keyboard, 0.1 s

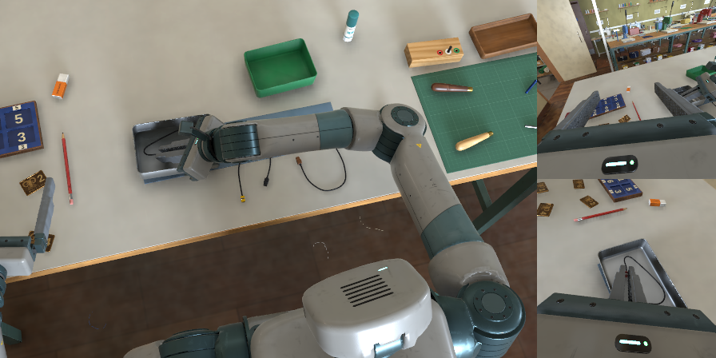R -171 1274 568, -64 73 22, 32 0 95, 8. L -402 1032 392, -3 30 95, 100 1 3, 128. Camera 2118, 4 93 37, 100 -5 0

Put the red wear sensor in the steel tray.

R> z12
